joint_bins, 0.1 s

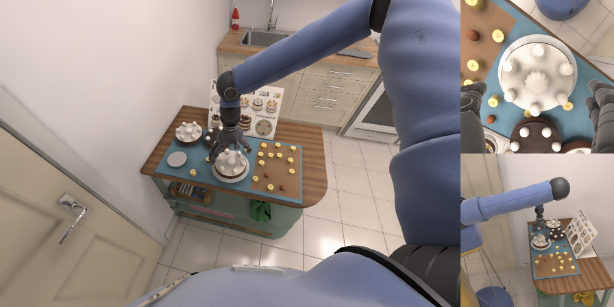R joints 104 25 -124 115 -60 0 77, 655 -88 962, 0 0 -100, -16 99 0, 152, tips 0 -94 175, 15 92 177, -15 93 176. Torso joints 825. Base. Head -8 51. Camera 133 -15 1635, 62 -8 -78, -14 -99 0

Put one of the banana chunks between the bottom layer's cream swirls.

129 128 129 126 126 131 129 239 128 128 128 128 129 128 128 128 128 128 128 128 128 128 128
